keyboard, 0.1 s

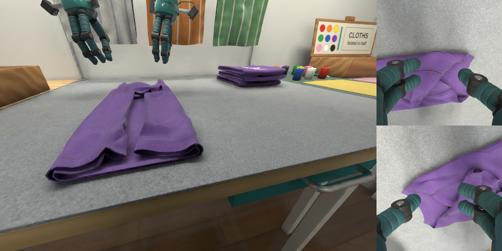R -74 9 458, -16 99 -5, -7 -6 -100, 45, tips 0 -31 145, 12 30 147, -12 31 146. L -242 6 429, 17 98 5, -5 -5 100, 45, tips 0 32 145, 12 -30 147, -12 -30 147. Base. Head -15 28. Camera 887, 0 47 88, 100 0 0

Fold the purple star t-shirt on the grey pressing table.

R> a4 f5 w6 i1 q3 L> d4 f5 w5 q2 l1
